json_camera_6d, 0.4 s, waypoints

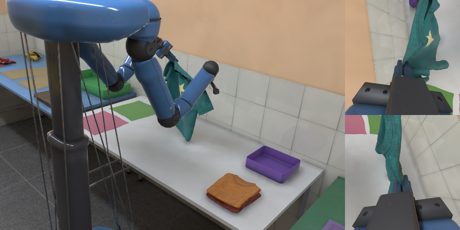R 150 -140 1779, -13 35 93, 73 -60 33, 7. L 14 -304 1892, 67 60 44, -67 74 3, 6. Base. Camera 953, 5 -91 -40
{"right": {"position": [0.150, -0.140, 1.779], "rotation": [-0.672, -0.720, 0.174, 0.729, -0.602, 0.327], "gripper": 0.007}, "left": {"position": [0.014, -0.304, 1.892], "rotation": [0.304, 0.315, -0.899, -0.673, 0.739, 0.031], "gripper": 0.006}, "base": [0.000, 0.000, 0.000]}

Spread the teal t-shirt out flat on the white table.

{"right": {"position": [0.171, -0.165, 1.772], "rotation": [-0.733, -0.595, 0.329, 0.677, -0.687, 0.266], "gripper": 0.006}, "left": {"position": [0.014, -0.304, 1.904], "rotation": [0.456, 0.325, -0.829, -0.639, 0.768, -0.050], "gripper": 0.005}, "base": [0.000, 0.000, 0.000]}
